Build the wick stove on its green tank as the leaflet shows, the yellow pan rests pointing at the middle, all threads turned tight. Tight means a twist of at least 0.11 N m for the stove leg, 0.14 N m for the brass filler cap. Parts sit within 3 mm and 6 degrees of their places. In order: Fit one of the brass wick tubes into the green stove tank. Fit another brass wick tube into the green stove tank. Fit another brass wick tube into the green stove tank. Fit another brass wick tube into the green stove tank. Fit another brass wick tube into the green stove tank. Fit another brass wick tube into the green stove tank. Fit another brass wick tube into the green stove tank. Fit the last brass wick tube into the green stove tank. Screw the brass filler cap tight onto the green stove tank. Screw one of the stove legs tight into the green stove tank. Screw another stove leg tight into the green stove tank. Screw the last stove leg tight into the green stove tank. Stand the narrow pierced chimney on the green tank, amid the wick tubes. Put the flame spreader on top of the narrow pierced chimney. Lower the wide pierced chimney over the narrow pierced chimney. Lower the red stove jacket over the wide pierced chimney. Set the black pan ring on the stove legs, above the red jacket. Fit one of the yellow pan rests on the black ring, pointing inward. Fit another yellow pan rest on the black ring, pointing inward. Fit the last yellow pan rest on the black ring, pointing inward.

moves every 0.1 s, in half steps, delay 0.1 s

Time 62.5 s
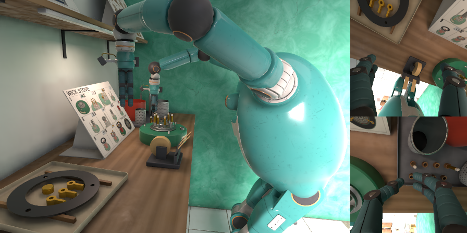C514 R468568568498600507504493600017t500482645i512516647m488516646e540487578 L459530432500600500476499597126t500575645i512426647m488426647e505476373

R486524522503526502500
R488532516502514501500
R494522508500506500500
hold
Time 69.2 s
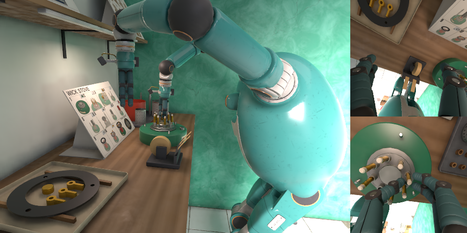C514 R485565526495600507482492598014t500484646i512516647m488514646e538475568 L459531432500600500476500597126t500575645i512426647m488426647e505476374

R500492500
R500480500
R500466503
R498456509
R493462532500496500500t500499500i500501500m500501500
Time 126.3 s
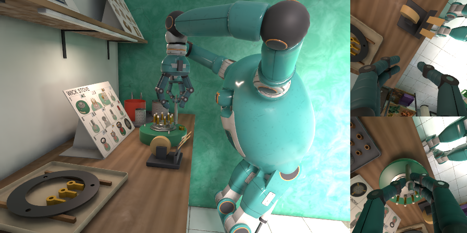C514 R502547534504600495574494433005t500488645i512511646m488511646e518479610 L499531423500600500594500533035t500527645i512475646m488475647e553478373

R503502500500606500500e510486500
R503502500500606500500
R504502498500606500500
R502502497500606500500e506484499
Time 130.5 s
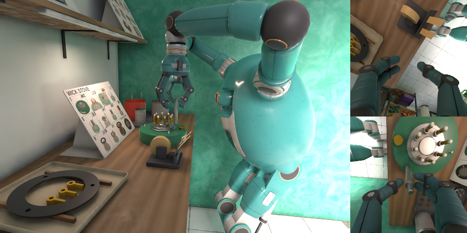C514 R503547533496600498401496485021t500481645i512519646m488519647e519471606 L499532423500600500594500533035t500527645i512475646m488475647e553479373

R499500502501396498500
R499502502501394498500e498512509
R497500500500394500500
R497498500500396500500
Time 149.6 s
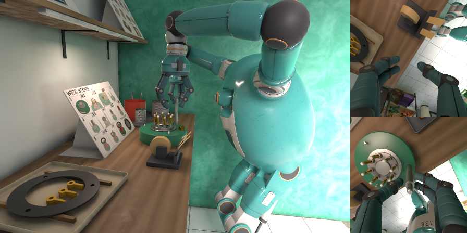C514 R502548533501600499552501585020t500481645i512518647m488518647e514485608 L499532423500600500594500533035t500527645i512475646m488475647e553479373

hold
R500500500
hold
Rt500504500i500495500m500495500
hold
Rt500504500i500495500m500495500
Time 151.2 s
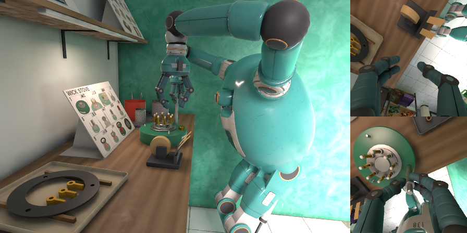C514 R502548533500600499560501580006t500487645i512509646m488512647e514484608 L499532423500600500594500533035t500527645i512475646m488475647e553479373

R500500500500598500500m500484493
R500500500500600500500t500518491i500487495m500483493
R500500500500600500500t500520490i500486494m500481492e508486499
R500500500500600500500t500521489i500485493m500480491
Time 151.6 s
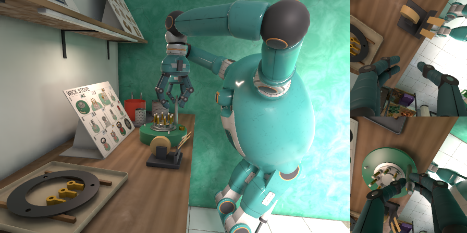C514 R502548533500600499598500518006t500488645i512509646m488512647e515481608 L499532423500600500594500533035t500527645i512475646m488475647e553479373

R500498500500600500500
R501500498500600500500m500481491e506484499
R501500498500600500500
R500500497500600500500
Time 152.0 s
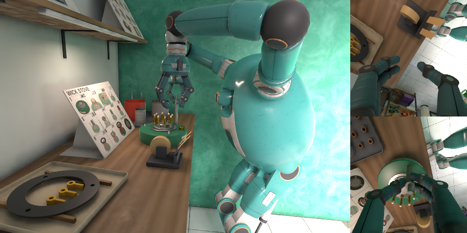C514 R502548534500600499588499453005t500488645i512509646m488512647e516479608 L499532423500600500594500533035t500527645i512475646m488475647e553479373

R500500497500600500500
R500498497500600500500e505484496
R500500497500600500500
R500500497500600500500
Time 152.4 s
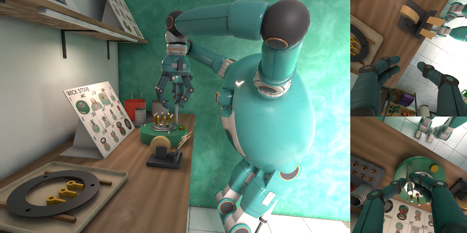C514 R503548534501600499522499403005t500488645i512509645m488512646e517476607 L499532423500600500594500533035t500527645i512475646m488475647e553479373

R497498498499600502500
R497498498499600502500e507484498
R497500498500602500500t500522488i500490495m500480491
R497500498500578500500
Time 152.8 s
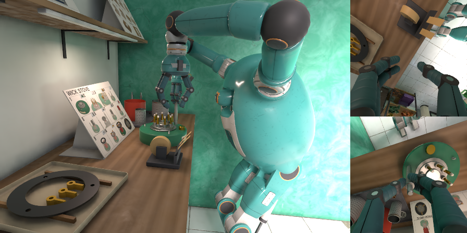C514 R503548534500600499458499409004t500488645i512505645m488513647e518475607 L499532423500600500594500533035t500527645i512475646m488475647e553479373

R497498498500538500500i500495498m500478490
hold
hold
R497498498500542500500
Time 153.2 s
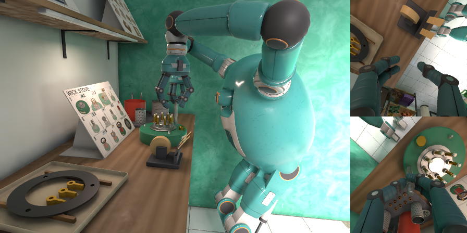C514 R503548534500600499429499430002t500488644i512502644m488513647e518474607 L499532423500600500594500533035t500527645i512475646m488475647e553479373

R497498498500578500500e503486492
R497498498500558500500i500499499m500476489
hold
Ri500501500m500475488
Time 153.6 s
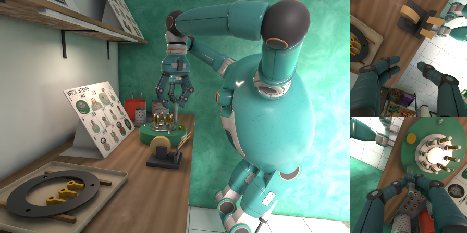C514 R503548534500600499408500460001t500489644i512500643m488514647e518472606 L499532423500600500594500533035t500527645i512475646m488475647e553478373

hold
Rt500516492m500480491
Rt500506498m500493498
Rt500499500m500501500
Rt500498500i500502500m500502500
Rt500497499i500504500m500503499
Rt500497500i500506501m500503500
Rt500493500i500517502m500504499
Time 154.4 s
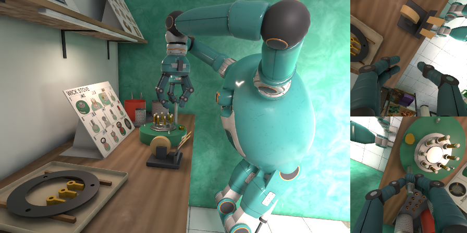C514 R503548533500600499408500462007t500485644i512501643m488517647e518472606 L499532423500600500594500533035t500527645i512475646m488475647e553479373

Rt500493501i500521504m500502500
R499500502500500500500t500496501i500521504
Ri500509502
R500498500i500500501
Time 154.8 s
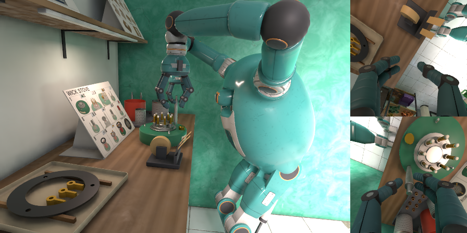C514 R502548533500600499408500462024t500479645i512520646m488520647e518472606 L499532423500600500594500533035t500527645i512475646m488475647e553479373

R501486498i500496500
R500472500
R500456500
R499444504500502500500
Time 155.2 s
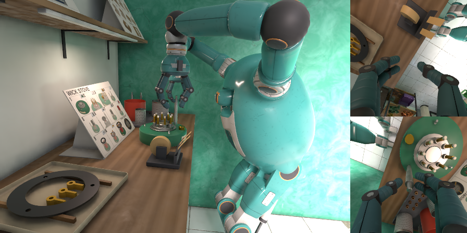C514 R503545533500600499408500462024t500479645i512520647m488520647e519471606 L499532423500600500594500533035t500527645i512475646m488475647e553479373

R495446526500510500500
R487456549500518500500
R481476566500528500500
R475494574501534498500e543514546
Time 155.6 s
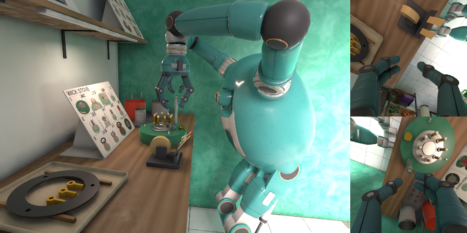C514 R500533541500600498404499471023t500479645i512520647m488520647e528470614 L499532423500600500594500533035t500527645i512475646m488475647e553479373

R471494576501536498500e540512536
R468484574503536500500
R469478572502536501500
R474480569502532501500
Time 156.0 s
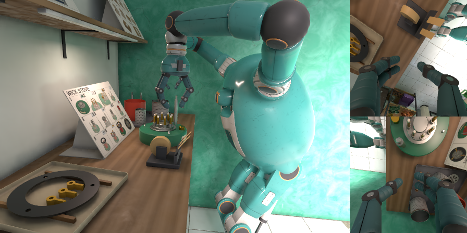C514 R495531556500600499400500495023t500479645i512520647m488520647e534472620 L499532423500600500594500533035t500527645i512475646m488475647e553479373

R482498552503522500500
R489516534503512500500
R494514518
hold
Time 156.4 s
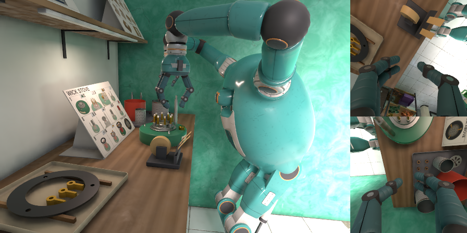C514 R490531568500600500401500514023t500479645i512520647m488520647e540476625 L499532423500600500594500533035t500527645i512475646m488475647e553479373

hold
hold
hold
hold
B499498508
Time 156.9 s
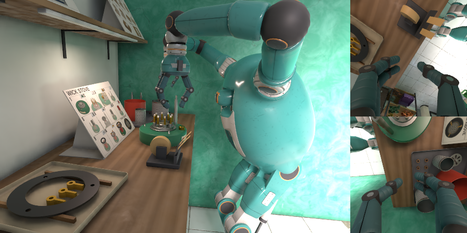C514 R490531568500600500401500513023t500479645i512520647m488520647e540476625 L499532423500600500594500533035t500527645i512475646m488475647e553479373

B497494521
B496489536
B495484549
B493481560
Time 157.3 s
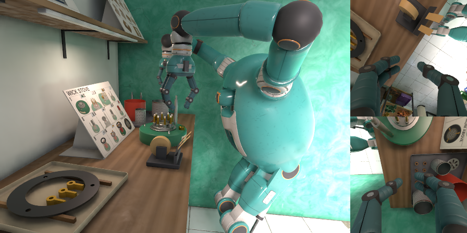C514 R487531564500600500400500507023t500479645i512520647m488520647e533476624 L505532420500600500592500539035t500527645i512475646m488475647e562479373

B493479566
B493478570
B493478571
B493479568
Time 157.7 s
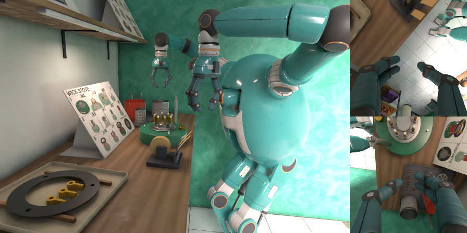C514 R479531551500600500401500488023t500479645i512520647m488520647e512476619 L525532414500600500583500556035t500527645i512475646m488475647e590479379

B493481561
B494484551
B496487539
B497492525
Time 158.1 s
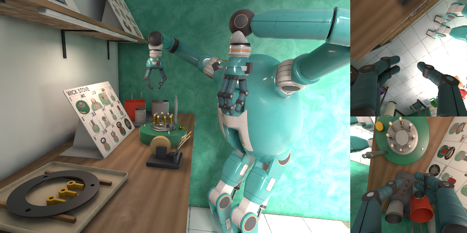C514 R473531536500600500405500468023t500479645i512520647m488520647e491476609 L546532411500600500570501572035t500527645i512475646m488475647e619479391

B499497511
hold
hold
hold
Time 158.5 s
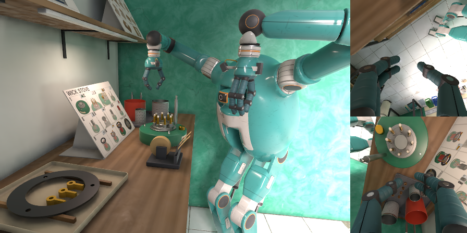C514 R473531534500600500407500464023t500479645i512520647m488520647e489476607 L550532411500600500567500574035t500527645i512475646m488475647e622479392

hold
R500500500
hold
hold
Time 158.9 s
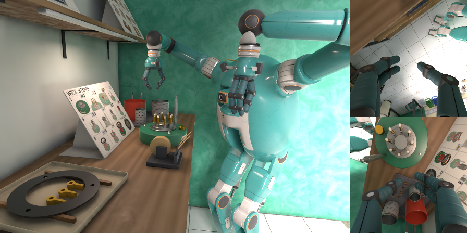C514 R473531534500600500406500465023t500479645i512520647m488520647e489476607 L550532411500600500567500574035t500527645i512475646m488475647e621479392

hold
hold
R499494512t500499500i500501500m500501500
R495492526
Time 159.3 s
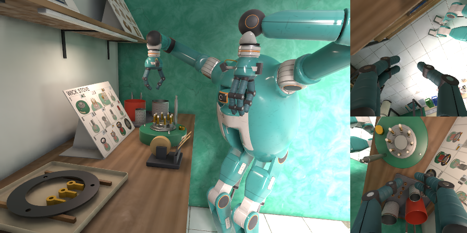C514 R473531534500600500407500465023t500479645i512520647m488520647e489476607 L550532411500600500567500574035t500527645i512475646m488475647e621479392

R491498544500498500500
R489508560500496500500
R484518579500494500500
R480524594500492500500
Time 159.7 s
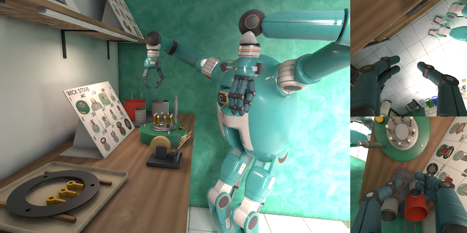C514 R469532548500600500408499462025t500478645i512520647m488521647e495481618 L550532411500600500567500574035t500527645i512475646m488475647e621479392

R479528598500490500500
R478530600500490500500
R478530600500490500500
R478530600500490500500e554536545
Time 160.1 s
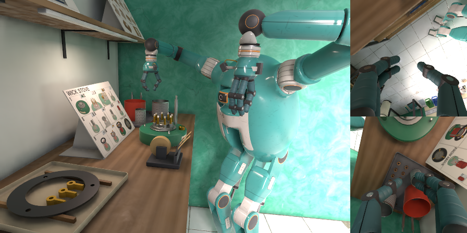C514 R464538570500600499411499455025t500478645i512520647m488521647e508489632 L550532411500600500567500574035t500527645i512475646m488475647e621479392

R477528601502492501500
R475526600502492501500
R474522602500492500500
R473518600500490500500e535520520
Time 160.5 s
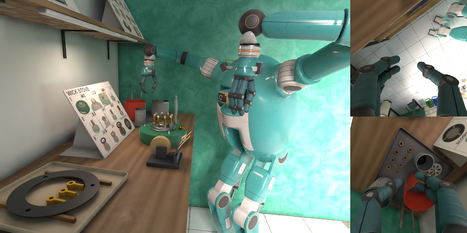C514 R458544592499600499414499449025t500478645i512520647m488521647e518494639 L550532411500600500567500574035t500527645i512475646m488475647e621479392

R470514601500490500500e529516515
R468512602500492503500e518512509
R468508602502492501500
R467500598500490500500
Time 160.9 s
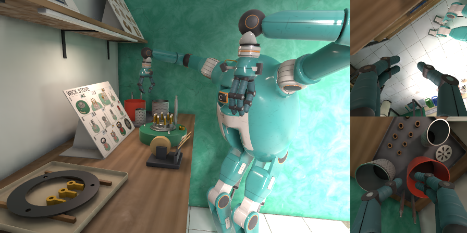C514 R452546612499600498417498444025t500478645i512520647m488521647e522497641 L550532411500600500567500574035t500527645i512475646m488475647e621479392

R464498599502490501500
R463496600500490503500e485496493
R466498595502492501500e477496490
R469502585502492501500e470492487
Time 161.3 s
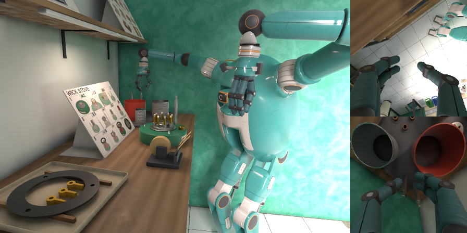C514 R443546637498600498422498438025t500478645i512520647m488521647e519496639 L550532411500600500567500574035t500527645i512475646m488475647e621479392

R476514563
R482522539502498501500
R491516518
hold
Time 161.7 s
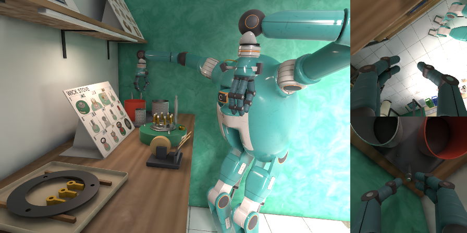C514 R439549647498600498423497436025t500478645i512520647m488521647e515494637 L550532411500600500567500574035t500527645i512475646m488475647e621479392

R500500500
hold
R500502500
R499516502
R496530505498500499500
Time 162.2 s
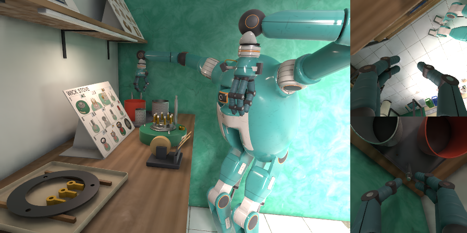C514 R439549647498600499423498436025t500478645i512520647m488521647e515494637 L550532411500600500567500574035t500527645i512475646m488475647e621479392

R496534505
R499534502
R501536498
R501534498
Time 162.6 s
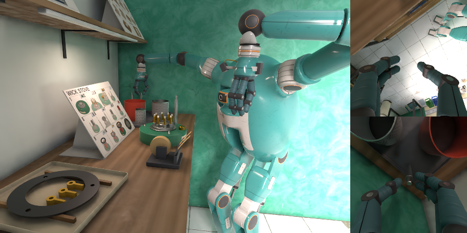C514 R439556648499600498423498436025t500478645i512520647m488521647e514494637 L549532411500600500567500574035t500527645i512475646m488475647e621479392

R500520500
R500506500
hold
Rt500504500i500495500m500495500
Rt500505500m500494500
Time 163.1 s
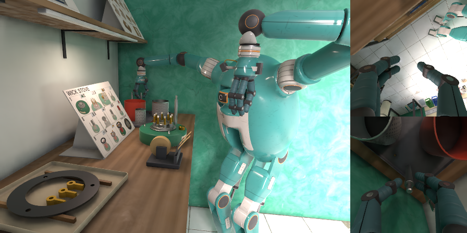C514 R439561648498600498423498436025t500478645i512520647m488521647e514495637 L550532411500600500567500574035t500527645i512475646m488475647e621479392

Rt500505500i500494500m500494500
Rt500505500i500494500m500494500
Rt500505500i500494500m500494500
Rt500505500i500494500m500494500
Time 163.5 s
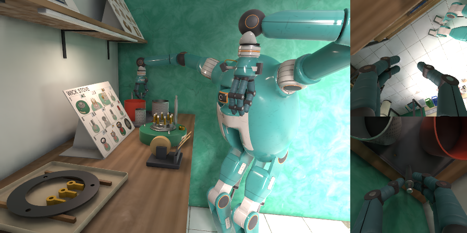C514 R439561648498600498423498436012t500484645i512514647m488514647e514495637 L550532411500600500567500574035t500527645i512475646m488475647e621479392

Rt500499500i500494500m500499500
Rt500506498i500495498m500494498
Rt500512494i500492495m500490495
Rt500516493i500491495m500489495
R500498500t500512495i500494497m500491496
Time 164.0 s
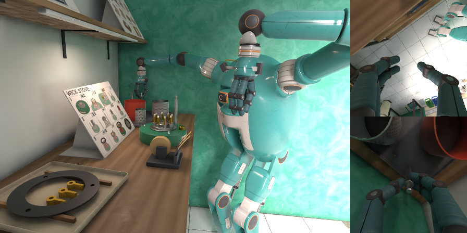C514 R439561648498600498423498436008t500485646i512510647m488511647e514495637 L550532411500600500567500574035t500527645i512475646m488475647e621479392

R500486500i500493497
R501474498
R503462492500496500500t500512495
R509454482500492500500t500513495i500492497m500490496
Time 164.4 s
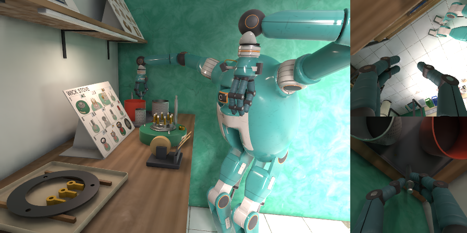C514 R439558648498600498423497436007t500486645i512510646m488511647e514494637 L550532411500600500567500574035t500527645i512475646m488475647e621479392

R519456466500480500500t500514494i500491496m500488495e523510513
R528464454502468501500t500515493i500490496
R531472443502464501500
R534480440501464498500m500487494
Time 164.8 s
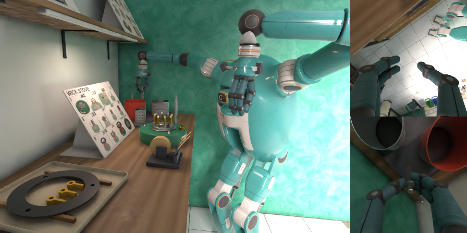C514 R443549641498600498434497425007t500487645i512510646m488511647e520496640 L550532411500600500567500574035t500527645i512475646m488475647e621479392

R534484440498462499500
R532484439498462499500e519512508
R534486437500462500500e515512507
R534488437500462500500
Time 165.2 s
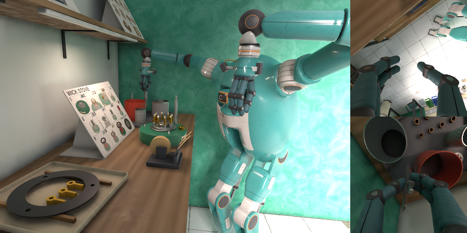C514 R451545628498600499457498410007t500487645i512510646m488511647e525498642 L549532411500600500567500574035t500527645i512475646m488475647e621479392

R532488439500464500500e510492503
R532490439500464497500e507488501
R531488438498462499500
R532490436500462500500
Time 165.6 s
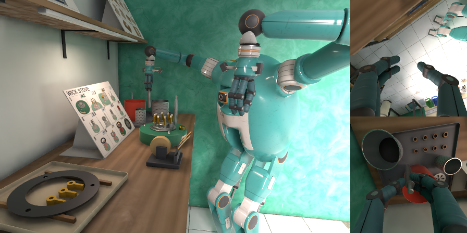C514 R459542612499600499489499401007t500487645i512510646m488511647e528497643 L550532411500600500567500574035t500527645i512475646m488475647e621479392

R531488438500464500500
R529488437498464499500
R528488435498462499500e482500494
R528488435500462500500i500489495m500489495e478500493
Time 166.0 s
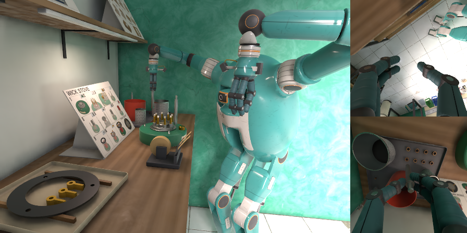C514 R466540598499600499517499401006t500487645i512510646m488510646e526496642 L550532411500600500567500574035t500527645i512475646m488475647e621479392

R526488437500464500500e475496490
R524488440501466498500
R515492464500478497500
R504496488
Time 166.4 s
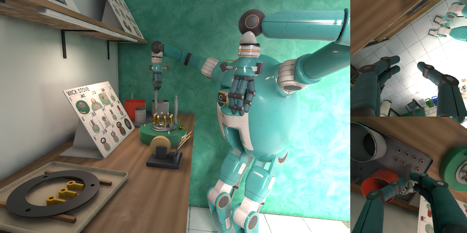C514 R472538586499600500541500409006t500487645i512510646m488510646e522495640 L550532411500600500567500574035t500527645i512475646m488475647e621479392

hold
hold
R509494472500486500500
R519488444500468500500
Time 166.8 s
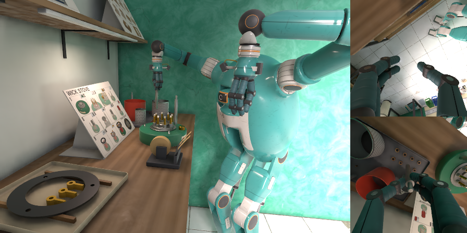C514 R472537584500600499545499411006t500487645i512510646m488510646e520494639 L550532411500600500567500574035t500527645i512475646m488475647e621479392

R522484433500462500500
R522484433500462500500
R520484435500462500500m500490496
R519486434500464500500
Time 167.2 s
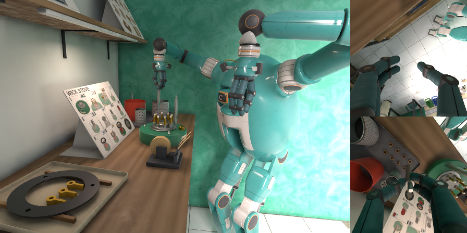C514 R477534571500600500566500425006t500487645i512510646m488510646e513491636 L550532411500600500567500574035t500527645i512475646m488475647e621479392

R517486432500464500500
R517484432500462500500
R517484432498462499500
R516484434498464499500
